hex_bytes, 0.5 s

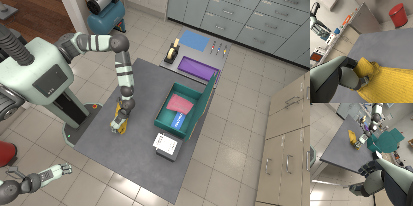R -370 774 33, 1 100 1, 82 -1 57, 40, tips 13 13 104, 17 66 105, 3 65 105, -10 66 102. L -175 913 291, -2 100 -3, 65 4 76, 12, tips 13 -30 102, 18 -54 105, 3 -55 104, -11 -54 102. Base. Camera 929, 5 89 44, 100 -5 0

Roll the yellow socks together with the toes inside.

80080080080080080080A8008008008008008008008008008008008007FC8517F099E7F7808FFF8027C07F17FE8337F78008247FA7FF819802800800800
